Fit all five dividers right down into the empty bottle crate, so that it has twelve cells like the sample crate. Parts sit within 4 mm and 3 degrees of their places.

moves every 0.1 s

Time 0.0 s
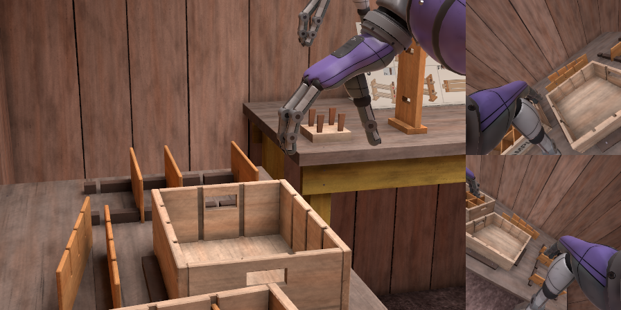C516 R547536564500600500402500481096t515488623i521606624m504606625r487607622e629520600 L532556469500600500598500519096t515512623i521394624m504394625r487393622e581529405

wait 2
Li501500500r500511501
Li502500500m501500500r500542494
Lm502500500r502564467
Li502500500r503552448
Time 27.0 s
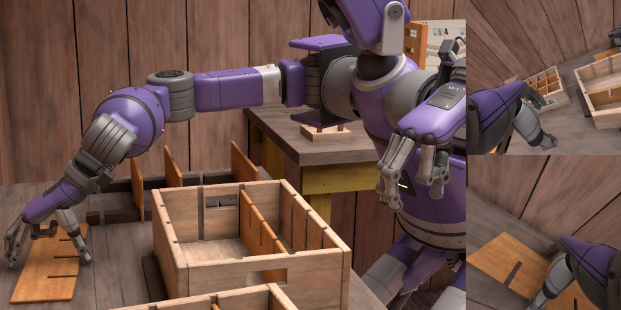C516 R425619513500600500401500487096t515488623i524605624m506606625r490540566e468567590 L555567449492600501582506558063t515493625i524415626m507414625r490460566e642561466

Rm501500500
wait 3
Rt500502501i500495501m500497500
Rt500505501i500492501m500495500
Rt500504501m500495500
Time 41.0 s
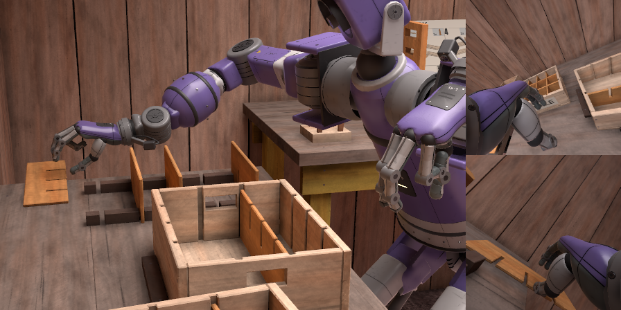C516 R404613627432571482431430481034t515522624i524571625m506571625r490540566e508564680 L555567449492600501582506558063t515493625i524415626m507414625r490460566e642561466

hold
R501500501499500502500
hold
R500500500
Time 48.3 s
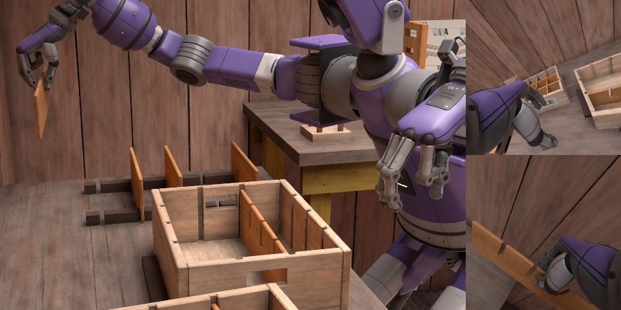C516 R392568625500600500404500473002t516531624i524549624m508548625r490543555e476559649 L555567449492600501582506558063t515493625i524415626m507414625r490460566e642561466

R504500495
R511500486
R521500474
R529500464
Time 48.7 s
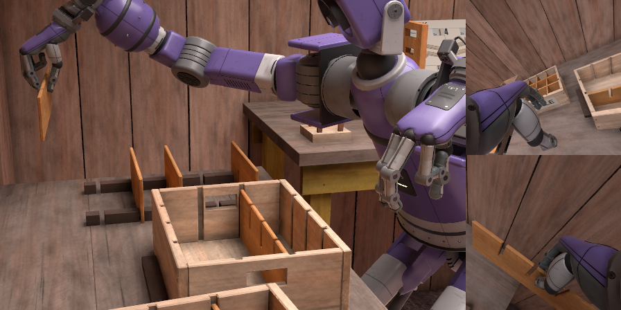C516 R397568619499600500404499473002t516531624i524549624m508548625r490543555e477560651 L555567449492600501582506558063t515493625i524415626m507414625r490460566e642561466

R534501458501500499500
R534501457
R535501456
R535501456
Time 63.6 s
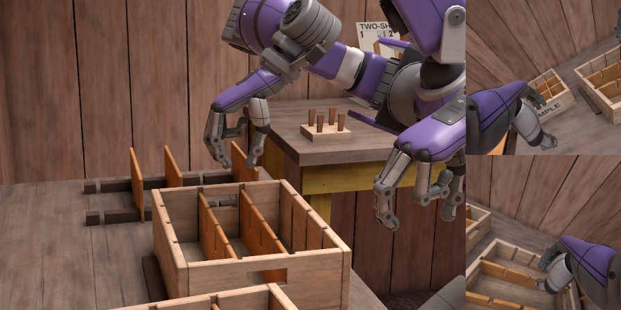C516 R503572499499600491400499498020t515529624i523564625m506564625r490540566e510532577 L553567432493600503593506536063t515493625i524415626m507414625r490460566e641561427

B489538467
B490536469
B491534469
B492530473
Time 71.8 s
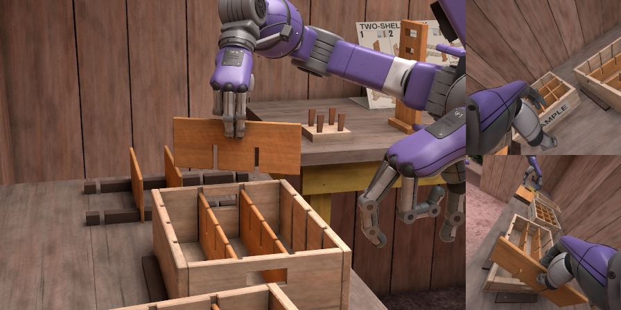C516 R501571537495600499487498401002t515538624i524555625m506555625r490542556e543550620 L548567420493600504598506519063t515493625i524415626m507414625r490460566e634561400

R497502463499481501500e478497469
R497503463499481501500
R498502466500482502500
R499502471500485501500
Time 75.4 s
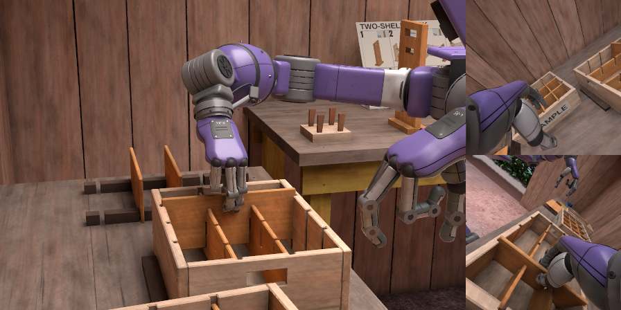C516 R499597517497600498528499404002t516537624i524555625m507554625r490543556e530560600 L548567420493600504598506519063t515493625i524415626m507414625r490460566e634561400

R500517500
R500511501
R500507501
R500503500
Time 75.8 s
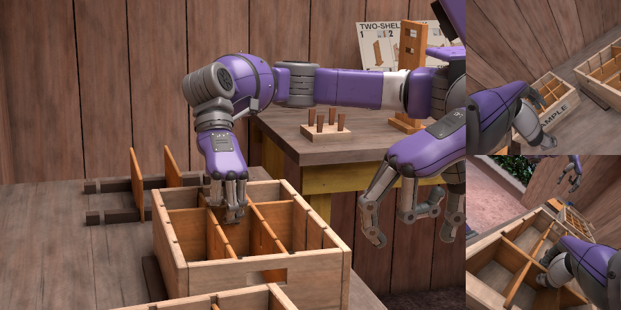C516 R499601517497600498527499404002t516537624i524555625m507554625r490543556e531563601 L548567420493600504598506519063t515493625i524415626m507414625r490460566e634561400

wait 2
Rt500508498i499496499m499496498
R500500500t500501500i500501500m500499500
Rt500499500m500501500
R500499500t500499500i500502500m500502500
Rt500498500i500502500m500502500
Rt500498500i500503500m500503500
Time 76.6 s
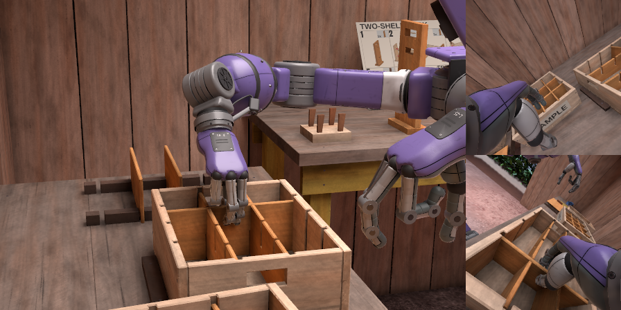C516 R499601517497600498527499404007t515535625i524557625m507556625r490543556e531563601 L548567420493600504598506519063t515493625i524415626m507414625r490460566e634561400

Rt500495500i500505500m500506500r500498504
Rt500497499r500499505
Rm499504500r500499505
R500495500t500498499i500503500m499504500r500499505
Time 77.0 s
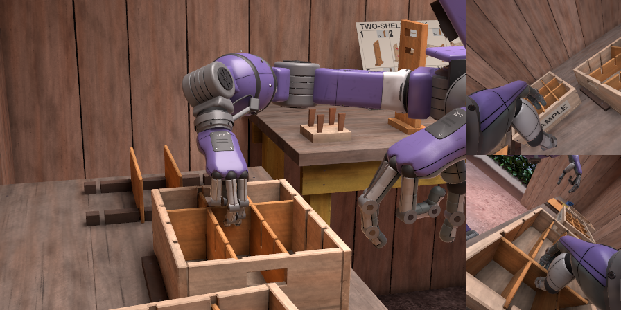C516 R499601517497600498527499404016t515531624i524562625m507562625r490542561e531563601 L548567420493600504598506519063t515493625i524415626m507414625r490460566e634561400

R500484500t500498500i500503500r500499505
R499472501500502500500r500499504
R497462504500506500500e501479501
R493464511500511499500e505479508
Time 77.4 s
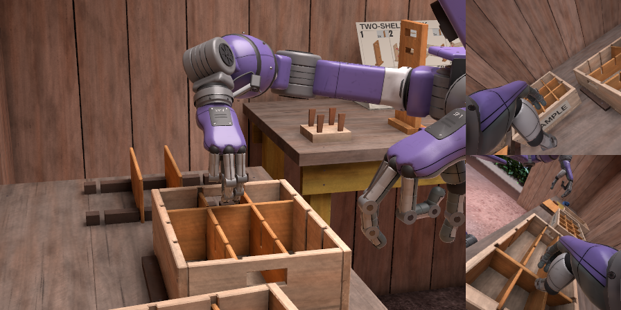C516 R498589518496600498522499402020t515529624i524564625m506565625r490540566e531558601 L548567420493600504598506519063t515493625i524415626m507414625r490460566e634561400

R486474521500516499500
R481486528500518499500
R480495530500519499500
R479498530500519500500
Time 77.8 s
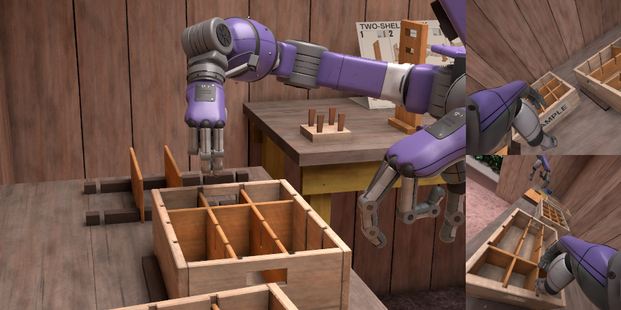C516 R490583529498600499496498400020t515529624i524564625m506565625r490540566e534554607 L548567420493600504598506519063t515493625i524415626m507414625r490460566e634561400

R479500531500520500500
R479500531500519500500e511495517
R479500531500519500500
R478500531500520500500
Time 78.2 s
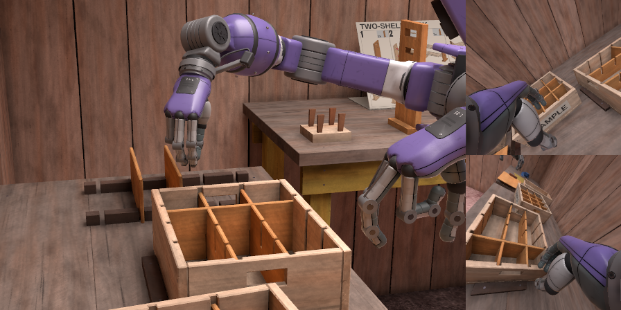C516 R482583541498600499471498404020t515529624i524564625m506565625r490540566e539553615 L548567420493600504598506519063t515493625i524415626m507414625r490460566e634561400

R479501531500520499500
R478499531500520500500
R479500531500519500500
R479500532500520500500
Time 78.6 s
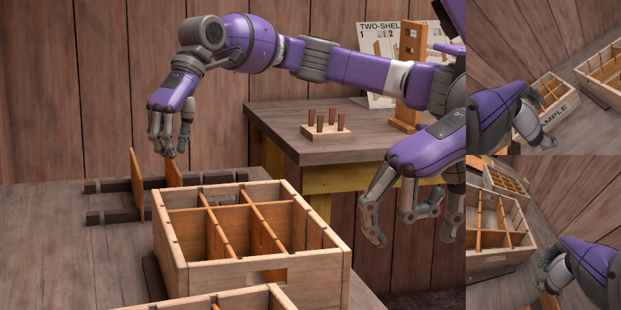C516 R472584555499600499442498418020t515529624i524564625m506565625r490540566e542553619 L548567420493600504598506519063t515493625i524415626m507414625r490460566e634561400

R479500531500520500500
R479500531501519500500
R478500531501519500500e503495502 Le500501500
R478500531500520500500e502495501
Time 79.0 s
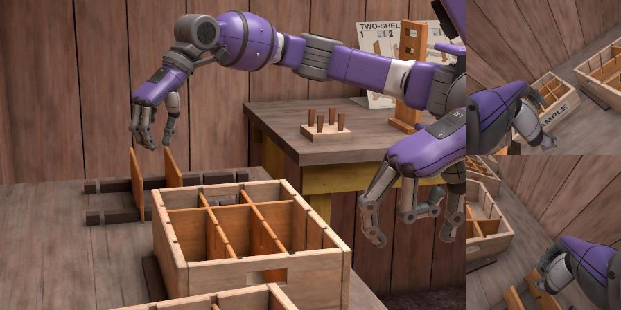C516 R463584568499600500422499438020t515529624i524564625m506565625r490540566e543553621 L548567420493600504598506519063t515493625i524415626m507414625r490460566e634561400

R479500531500520500500e501495500
R479502531500520499500
R479503530500519500500
R481509527500518500500
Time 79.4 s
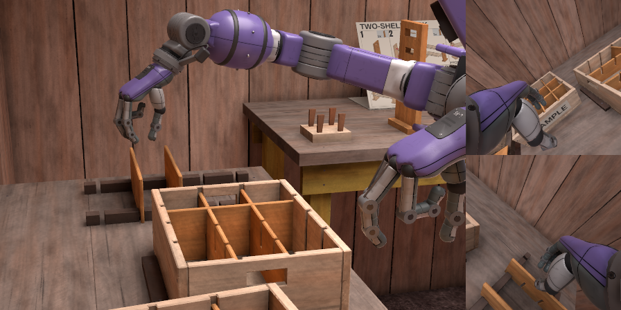C516 R454584581500600499407500462020t515529624i524564625m506565625r490540566e543551620 L548567420493600504598506519063t515493625i524415626m507414625r490460566e634561400

R484515524501517500500
R489518517501512500500
R494517509500506500500
R498513504
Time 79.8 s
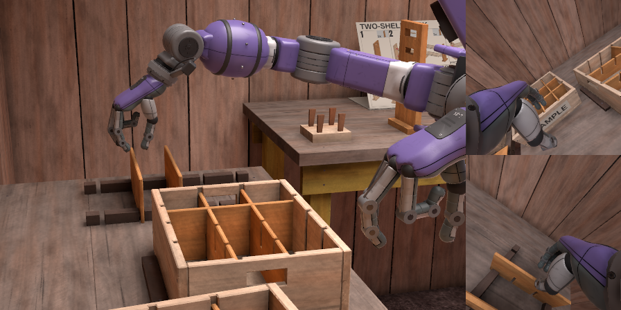C516 R450591587500600499403500476020t515529624i524564625m506565625r490540566e542554620 L548567420493600504598506519063t515493625i524415626m507414625r490460566e634561400

hold
R500501500
hold
hold
R500510499
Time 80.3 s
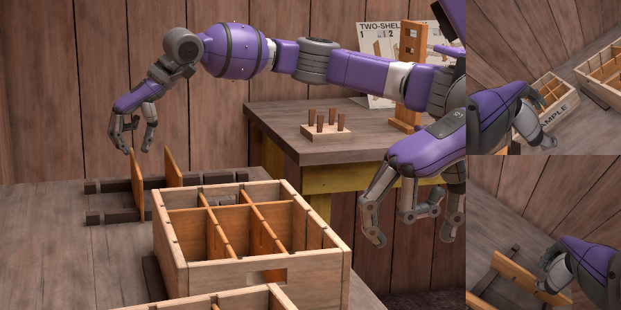C516 R450593587500600499403500476020t515529624i524564625m506565625r490540566e542554620 L548567420493600504598506519063t515493625i524415626m507414625r490460566e634561400

R500520499501500500500t500503500i500498500m500498500
R500527500t500505500i500496500m500496500
R500527500m500496500
R500522500t500504500i500496500m500495500e502505502
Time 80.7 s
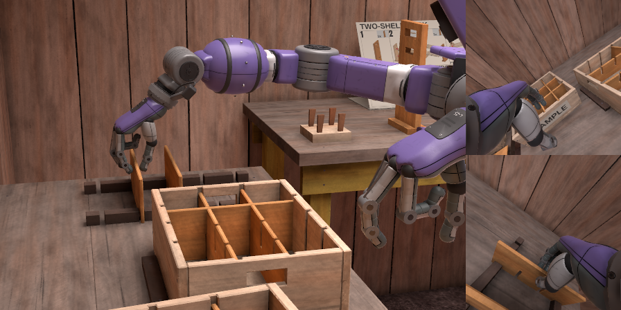C516 R450603587500600500403500476012t515533624i524561625m506561625r490540566e542558621 L548567420493600504598506519063t515493625i524415626m507414625r490460566e634561400

R500514500t500504500i500496500m500495500
R500506500i500496500m500495500
Rt500504500i500495500m500495500
Rt500504500i500495500m500495500
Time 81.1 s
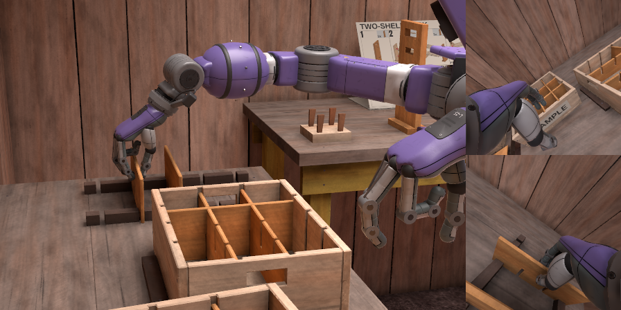C516 R450606587500600500403500476005t515536625i524556625m506556626r490540566e542559621 L548567420493600504598506519063t515493625i524415626m507414625r490460566e634561400

Rt500499500i500495500m500501500
R500501500t500504498i499499499m500498498
Rt501512496i499497498m500496497r500500498
Rt502519493i498495497m499492496r500500497
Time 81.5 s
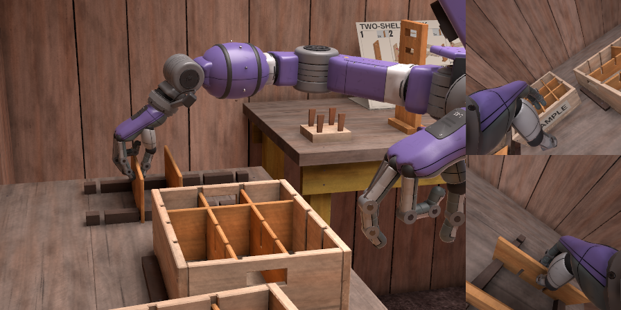C516 R450606587500600500403500476003t515537624i524555625m507555625r490540565e542559621 L548567420493600504598506519063t515493625i524415626m507414625r490460566e634561400

Ri499493497
R500494500r500500497
R500482500r500500497
R500467499
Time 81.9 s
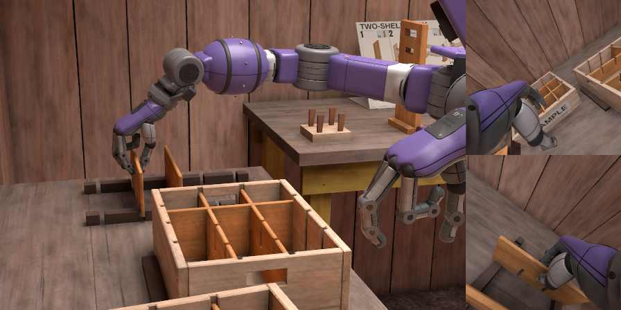C516 R450601587500600500403500476002t515538624i524555625m506555625r490541561e542558621 L548567420493600504598506519063t515493625i524415626m507414625r490460566e634561400

R500453499r500500497
R500445500
R500443500e498476490
R503448495500496500500i498492497r500501498e499475490
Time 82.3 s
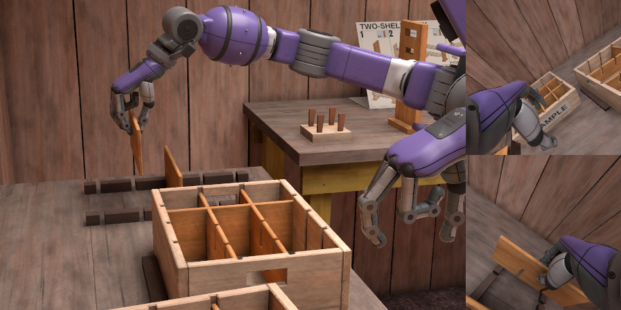C516 R450579587500600500403500476002t515538624i524555625m506555625r490541559e541550618 L548567420493600504598506519063t515493625i524415626m507414625r490460566e634561400

R508455486500490501500e499480492
R514469476500484501500
R520484468501481501500r500501499
R523495463501480501500
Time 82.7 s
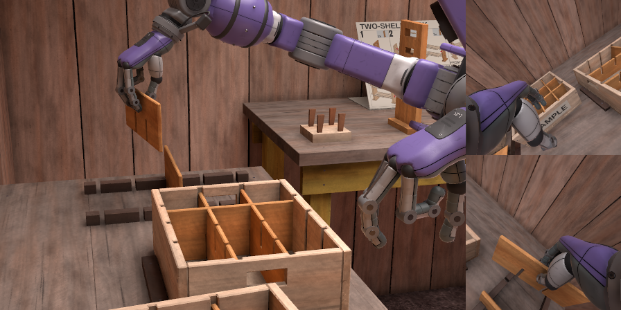C516 R455568578498600501410499457002t515538624i524555625m506555625r490542557e542545616 L548567420493600504598506519063t515493625i524415626m507414625r490460566e634562400

R524501461500481501500
R524502460499481500500
R524503460500480500500e498501498
R524502460500480501500e499500498
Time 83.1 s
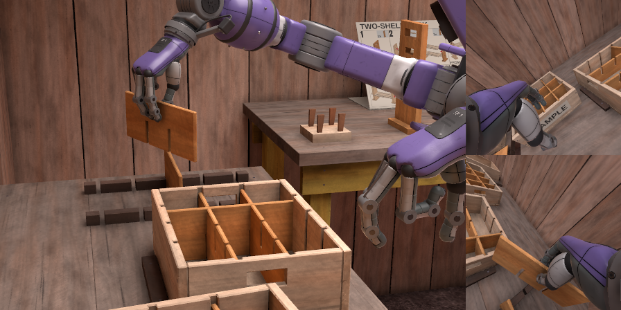C516 R467569559497600501428498431002t515538624i524555625m506555625r490542556e542546617 L548567420493600504598506519063t515493625i524415626m507414625r490460566e634561400

R524502461500481501500
R524503461500481500500
R524503461500480500500
R524503460500480501500
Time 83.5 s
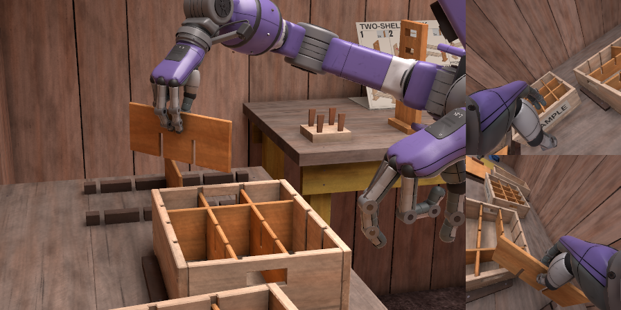C516 R477570543495600500451498413002t515538624i524555625m506555625r490542556e539547614 L548567420493600504598506519063t515493625i524415626m507414625r490460566e634561400

R524502460500480501500t501515494m500492496r500501499e492499487
R524502461499481500500
R524502461500481500500
R524503461500481501500
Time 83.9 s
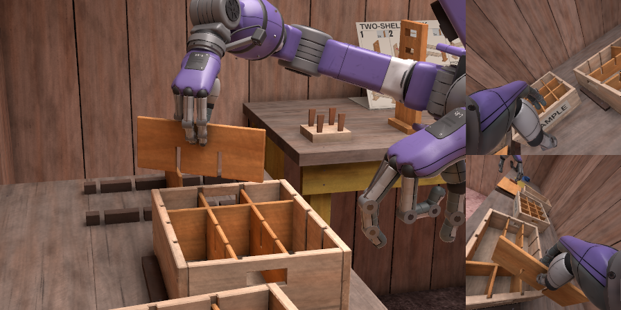C516 R487571526494600499476497403002t515538624i524555625m507555625r490543556e536547608 L548567420493600504598506519063t515493625i524415626m507414625r490460566e634561400

R524502461500480501500
R524503460500480501500e489499475
R524502460500481501500
R523502463500482501500
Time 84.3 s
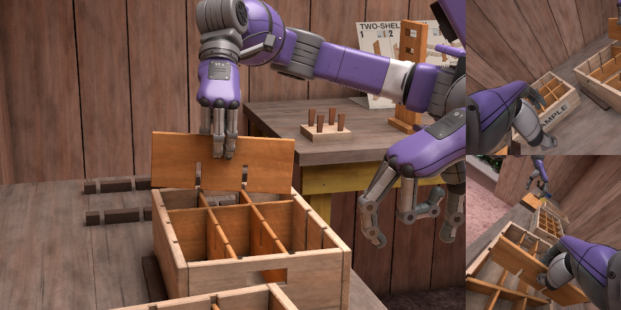C516 R496572512493600497501497400002t515538624i524555625m507555625r490543556e531547598 L548567420493600504598506519063t515493625i524415626m507414625r490460566e634561400

R521502466500483500500
R516501473499486500500
R511501481499491500500
R506501490500495500500
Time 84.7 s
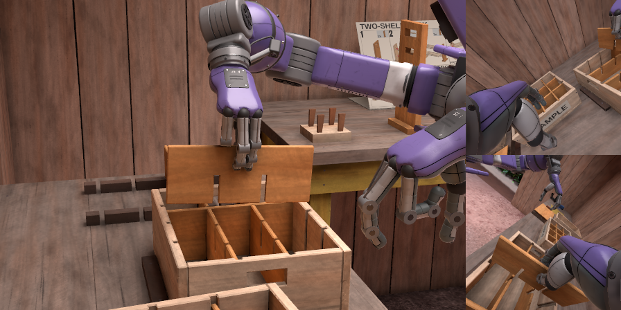C516 R504573500493600496522497403002t515538624i524555625m507555625r490543556e528549588 L548567420493600504598506519063t515493625i524415626m507414625r490460566e634561400

R503500496
hold
hold
hold
R499504501499500501500
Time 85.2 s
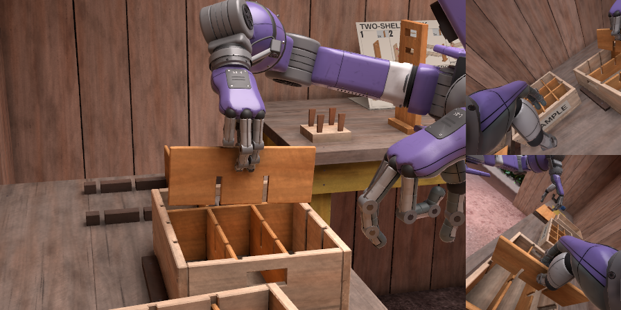C516 R504573499493600496523497403002t515538624i524555625m507555625r490543556e528549587 L548567420493600504598506519063t515493625i524415626m507414625r490460566e634561400

R498508501499499501500
R498510501e500503503
R500509500
R501507500
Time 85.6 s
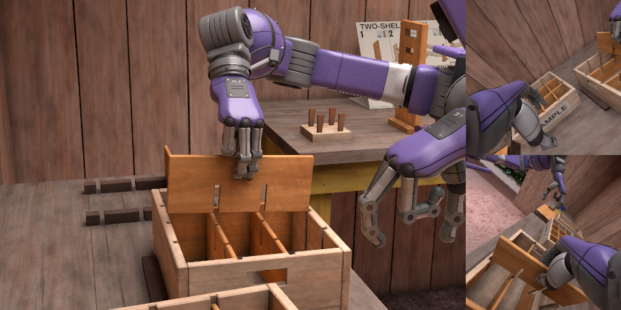C516 R504576499493600495524497403002t515538624i524555625m507555625r490543556e528550588 L548567420493600504598506519063t515493625i524415626m507414625r490460566e634561400

R501507500
R500506501
R500505501500500499500
R500504500501500498500
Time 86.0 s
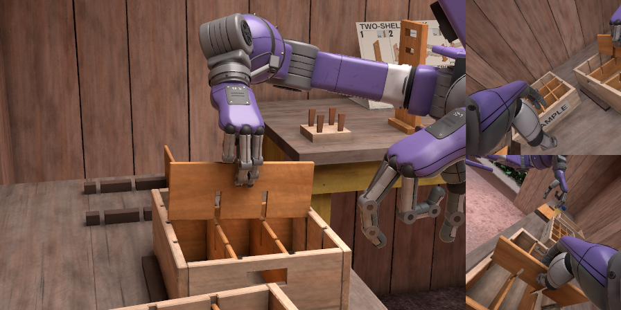C516 R504579500494600495524497403002t515538624i524555625m507555625r490543556e528552589 L548567420493600504598506519063t515493625i524415626m507414625r490460566e634561400

R499504500501500498500
R498504499501500498500
R498504499500500498500
hold
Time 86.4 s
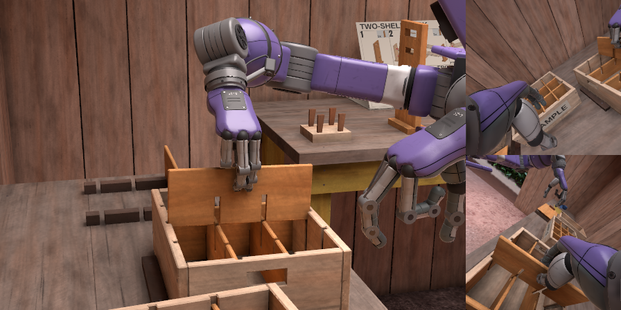C516 R503581499496600496524497403002t515538624i524555625m507555625r490543556e527553588 L548567420493600504598506519063t515493625i524415626m507414625r490460566e634561400

R500501500500500499500
hold
hold
R499505500500500499500
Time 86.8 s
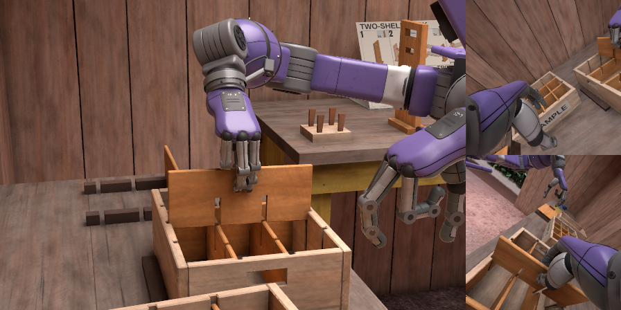C516 R503581499497600496524497403002t515538624i524555625m507555625r490543556e527553587 L548567420493600504598506519063t515493625i524415626m507414625r490460566e634561400

R499510500501500498500
R499516500
R499519500500500499500
R499523500e500511504
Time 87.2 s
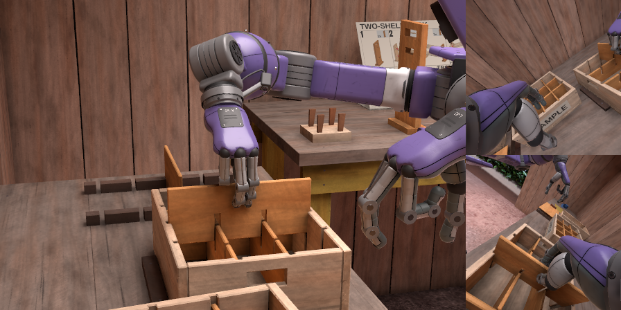C516 R503588499499600497524497403002t515538624i524555625m507555625r490543556e527556587 L548567420493600504598506519063t515493625i524415626m507414625r490460566e634561400

R499525500e500509503
R500526500
R500525500
R500522500
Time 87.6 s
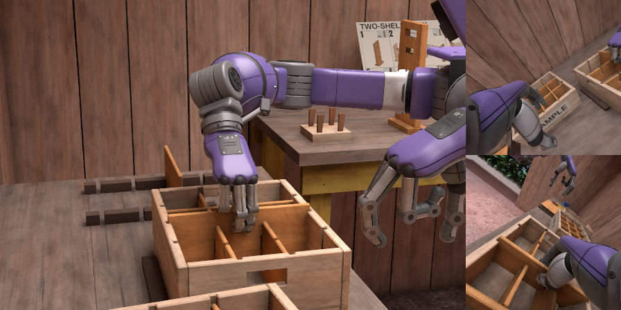C516 R503598499499600497524497403002t515538624i524555625m507555625r490543556e527561588 L548567420493600504598506519063t515493625i524415626m507414625r490460566e634561400

R500517500t502515495m499491496
R500511500
R500507500
R500503500
